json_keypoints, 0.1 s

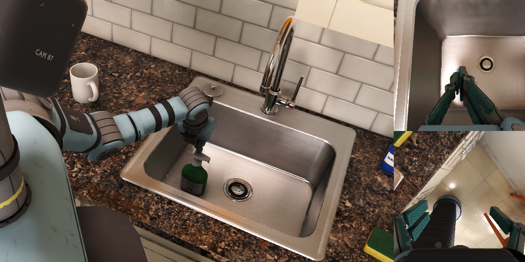R 552 -213 1127, 0 0 -100, 0 -100 0, 120. L 477 475 918, 28 27 -92, 71 -71 0, 0. Camera 72 -312 1789, 33 66 -68, 93 -36 10
{"right": {"points": [551.8, -213.0, 1246.6, 551.8, -142.9, 1126.7, 551.8, -282.9, 1126.5]}, "left": {"points": [443.6, 442.2, 1028.5, 483.7, 467.7, 917.8, 469.6, 481.8, 917.7]}}

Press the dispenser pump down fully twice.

{"right": {"points": [553.0, -211.7, 1246.2, 552.9, -141.7, 1126.2, 552.9, -281.7, 1126.2]}, "left": {"points": [444.1, 442.4, 1017.1, 485.7, 466.0, 906.3, 468.0, 483.6, 906.2]}}
